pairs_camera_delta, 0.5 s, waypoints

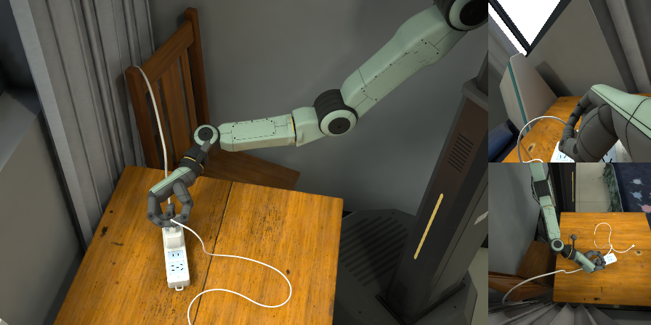R -178 164 1391, 17 92 -34, -98 14 -12, 0, tips 26 46 128, 26 59 128, 8 53 83, -14 49 73. Camera 1888, 2 -68 -73

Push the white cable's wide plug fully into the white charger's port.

position x=+4 y=+4 z=+3 rotation rx=+0.0 ry=+0.5 rz=-0.8 grip=+1 thumb thumb_x=-4 thumb_y=+4 thumb_z=-1 index index_x=+0 index_y=-3 index_z=+0 middle middle_x=+0 middle_y=+0 middle_z=+1 ring ring_x=+0 ring_y=-1 ring_z=+2
